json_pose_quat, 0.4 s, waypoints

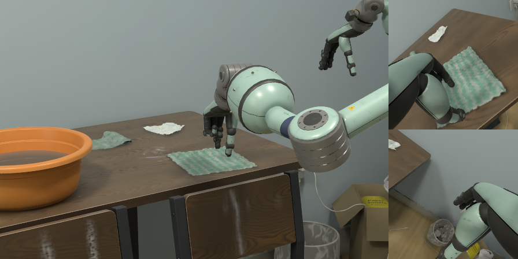R 636 3 938, 0 0 -100, 100 0 0, 96, tips 15 -12 123, 21 106 124, 4 106 125, -13 107 122. L 549 449 807, 1 -1 -100, -99 16 -1, 30, tips 14 -16 124, 15 -78 126, 6 -44 74, -10 -40 66. Camera -670 1289 1261, 82 -51 -27, -53 -85 -1
{"right": {"position": [0.636, 0.003, 0.938], "rotation": [0.000, -0.707, -0.707, 0.001], "gripper": 0.096, "thumb": [0.015, -0.012, 0.123], "index": [0.021, 0.106, 0.124], "middle": [0.004, 0.106, 0.125], "ring": [-0.013, 0.107, 0.122]}, "left": {"position": [0.549, 0.449, 0.807], "rotation": [0.002, 0.647, -0.763, 0.007], "gripper": 0.030, "thumb": [0.014, -0.016, 0.124], "index": [0.015, -0.078, 0.126], "middle": [0.006, -0.044, 0.074], "ring": [-0.010, -0.040, 0.066]}}

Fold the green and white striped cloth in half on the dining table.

{"left": {"position": [0.543, 0.451, 0.805], "rotation": [0.004, 0.647, -0.763, 0.006], "gripper": 0.029, "thumb": [0.015, -0.017, 0.124], "index": [0.015, -0.077, 0.126]}}
